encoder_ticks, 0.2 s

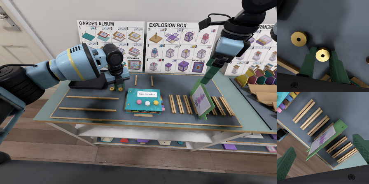R joints 140 46 -86 100 103 -103 -4, 519 -241 214, 0 0 -100, 87 -50 0, 110. L joints 115 26 -84 85 82 -91 83, 577 126 27, 0 0 -100, 42 -91 0, 26. Torso joints 294. Base. Head 3 51. Camera 224 4 438, 63 3 -78, 5 -100 0
3637,2572,1068,3183,3223,881,1998,110,3360,2348,1090,3020,2978,1012,2995,26,294,0,0,2048,2081,2629

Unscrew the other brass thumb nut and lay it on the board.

3637,2572,1068,3183,3223,881,1998,110,3359,2349,1090,3021,2978,1012,2996,39,294,0,0,2048,2081,2629
